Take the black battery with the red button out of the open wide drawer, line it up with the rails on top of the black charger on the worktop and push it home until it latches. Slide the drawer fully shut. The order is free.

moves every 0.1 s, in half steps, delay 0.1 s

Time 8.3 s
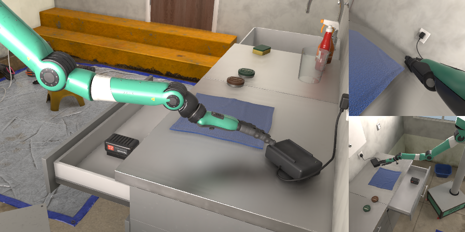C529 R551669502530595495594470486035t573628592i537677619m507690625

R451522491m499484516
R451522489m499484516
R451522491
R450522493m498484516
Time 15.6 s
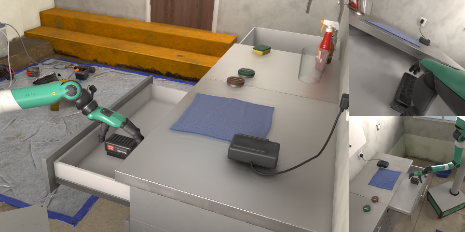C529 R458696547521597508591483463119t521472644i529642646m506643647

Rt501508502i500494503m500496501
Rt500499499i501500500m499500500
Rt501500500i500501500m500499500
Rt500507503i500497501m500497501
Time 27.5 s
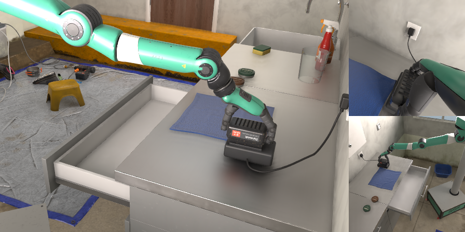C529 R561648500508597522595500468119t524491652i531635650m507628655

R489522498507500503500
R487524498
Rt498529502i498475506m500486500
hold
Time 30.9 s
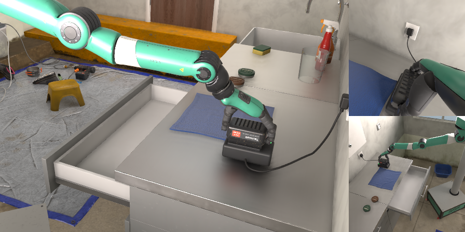C529 R561648500508596525595500468119t524494653i531637649m506630654

R485536505505500505500
R485532505
R484528503
R487526498501506506500
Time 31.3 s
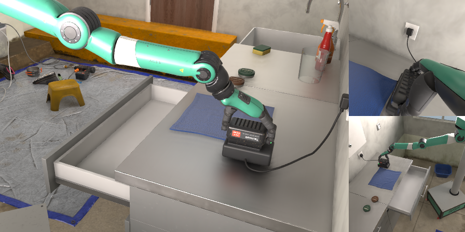C529 R561648500508596526595500468119t524494653i531638649m506631654

R490526490503512506500
R491526485503518506500
R491526483503520506500
R493526487503520506500
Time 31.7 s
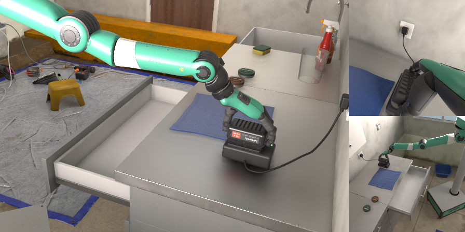C529 R561648497511596525591500458119t523494653i532637649m506631654

R494526489503522506500
R492526491503520506500
R493526493503516506500
hold
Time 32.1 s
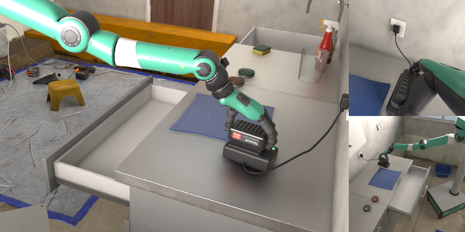C529 R562648495514596523584501446119t522494653i532637649m506631654

hold
R488526500503504506500
hold
hold
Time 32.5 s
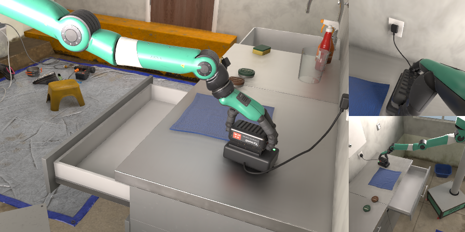C529 R562648495514596523584501446119t522494653i532637649m506631654

R500498500500500500500
hold
hold
hold
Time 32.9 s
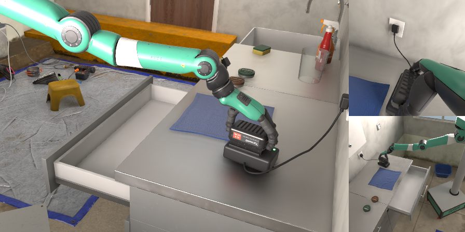C529 R562647495514596523584500446119t522494653i531637649m506631654

hold
R500496500500500500500
hold
hold
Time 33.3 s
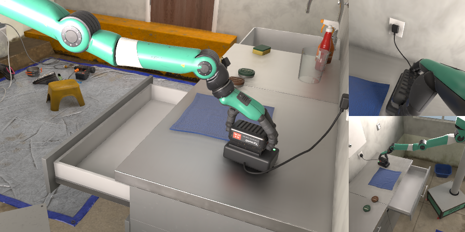C529 R562647495514596522584500446119t522494653i531637649m505631654

hold
R500500500t500519502i499479506m500488501
Rt500506501i500493503m500496501
Rt500499500i500501500m500501500
Rt500499500i500500499m500501499
Rt500499500i500500499m500500499
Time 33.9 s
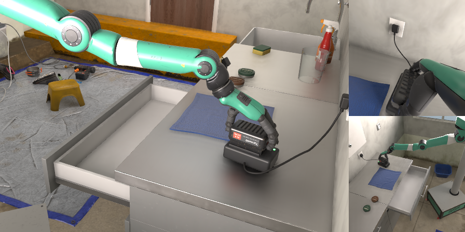C529 R562647495514596523584500446119t522491652i531641648m506635653

Rt500499500i500500499m500499499
Rt500495499i500505496m500502497
Rt500485495i499510493m500508493
Rt505478489i499513490m500515488
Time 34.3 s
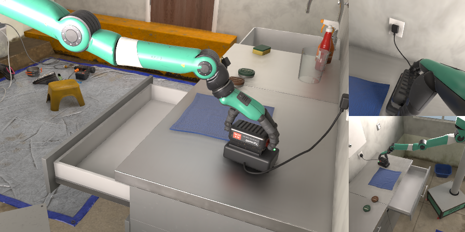C529 R562647495514596523584500446119t522486651i531643645m506637651

Rt499487492i499508494m500511492
Rt497496496i500502498m500503498
Rt497502500i500497502m500497504
Ri500496503m500496504
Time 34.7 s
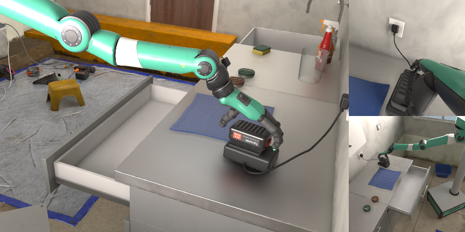C529 R562647495514596523584500446119t521471643i530652638m505648642

Ri500495504
Ri500495504
Ri500495504
hold
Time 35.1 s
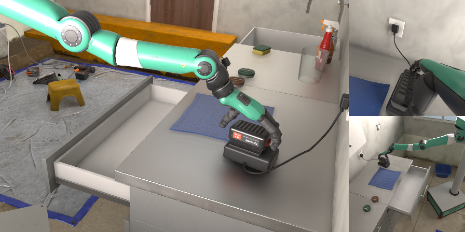C529 R562647495514596523584500446119t522472644i530646643m505645646

hold
hold
R494504499503502504500
R490502500503504506500
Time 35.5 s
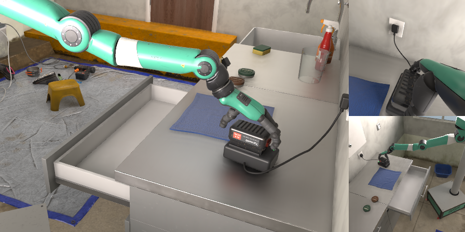C529 R562648495513596523584502445119t522472644i530644645m505645646

R494478499
R496452501
R492438500
R486442501
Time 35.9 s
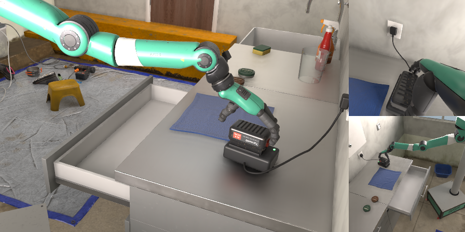C529 R560639495513596524583503444119t522472644i530644645m505645646

R488456502
R490472502
R494486501
hold
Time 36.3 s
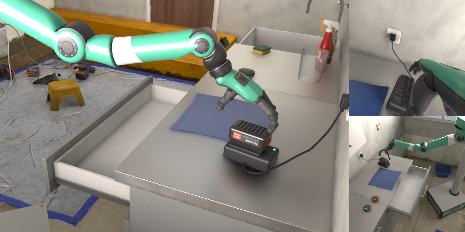C529 R558632495513596524583503444119t522472644i530644645m505645646

R500500500
hold
R500498500
R494494501500496500500
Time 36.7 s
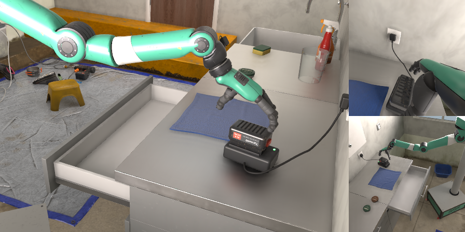C529 R558632495512596524583503445119t522472644i530644645m505645646

R486486503498490498500
R476478503493482495500
R466476503489476494500
R462482501487472494500
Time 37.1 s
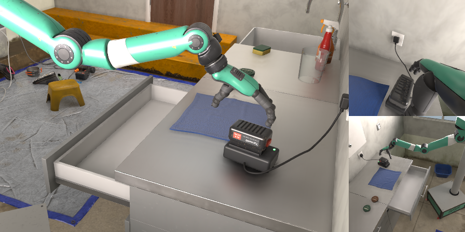C529 R553628496513597520590497456119t522472644i530644645m505645646

R461492497487470494500
R462504493489468494500
R464512491489470494500
R465516486489470494500
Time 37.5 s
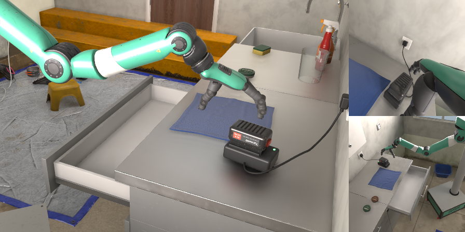C529 R544628494514598513597489478119t522472644i530644645m505645646

R465516486489470494500
R465516486487470494500
R465516488487470494500
R463518487489470494500
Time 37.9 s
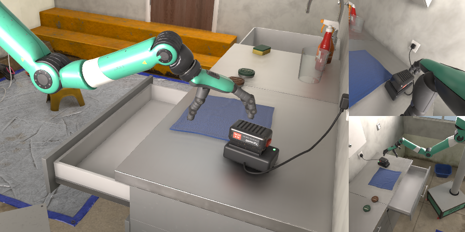C529 R537632491517598506598483503119t522472644i530644645m505645646

R462518485489470494500
R467516488489470494500
R469514488489474496500
R476510490491480498500
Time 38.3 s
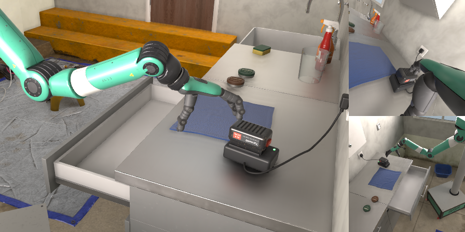C529 R529635488522598501594479526119t522472644i530644645m505645646

R485508495496488499500
R493504497498494498500
R498500500500498500500
hold
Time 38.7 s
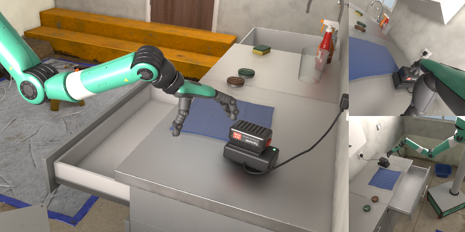C529 R527636487523597500592479532119t522472644i530644645m505645646

hold
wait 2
Rt506503502i500502499
Rt542529506i502511494m500506500
Rt571566495i504517490m500520496
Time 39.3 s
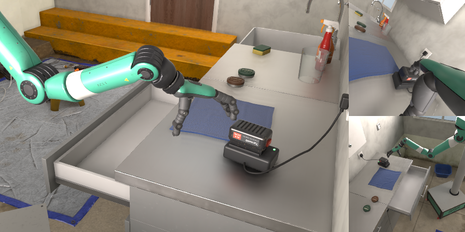C529 R527636487522597500592479532119t535479647i530647643m505646646

Rt570600471i506522485m501532489
Rt528612450i506522481m501535482
Rt481594450m501523485
Rt467555472i502508491
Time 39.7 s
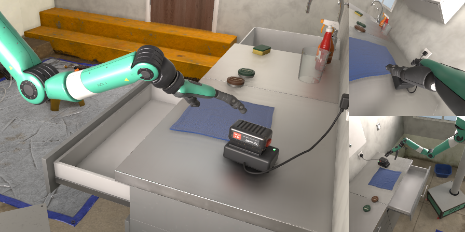C529 R527636487522597500592479532055t599605602i537674623m506687629

Rm500503497
Rt489506500
R502506500t495502500
R504518499t499500501
